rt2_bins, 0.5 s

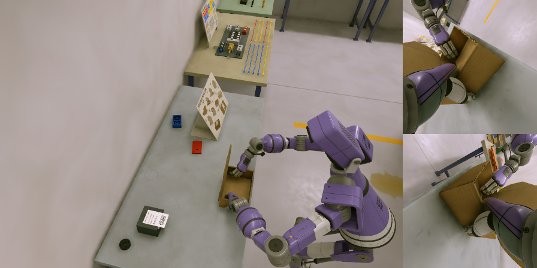R 589 -51 807, 55 6 -83, -19 98 -5, 5, tips 17 47 123, 21 67 124, 4 67 124, -13 68 121. L 542 189 801, 40 13 -91, -20 98 5, 8, tips 15 -43 124, 21 -67 124, 4 -65 125, -12 -64 122. Base. Camera 327 1020 2202, 30 -64 -71, -90 -44 2

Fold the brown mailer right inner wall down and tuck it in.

0 141 134 126 128 129 130 255 128 128 128 128 129 129 128 128 128 128 128 128 139 129 127 128 129 129 255 128 128 128 128 128 128 128 128 128 128 128 128 128 128 128
